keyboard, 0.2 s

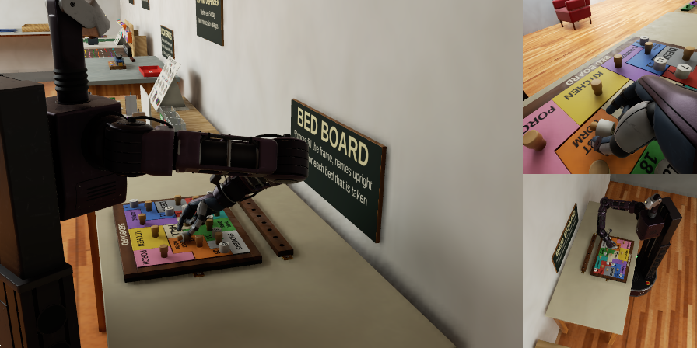R -189 587 1321, -48 72 -50, -64 10 76, 21, tips 12 16 104, 13 63 105, 5 36 62, -8 34 55, -18 33 50. Base. Camera 641, 0 32 95, 100 0 0

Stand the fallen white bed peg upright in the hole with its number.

> d2 f2 i1 e1 x4 thumb 0 0 1 index 0 0 1 middle 0 1 1 ring 0 1 1
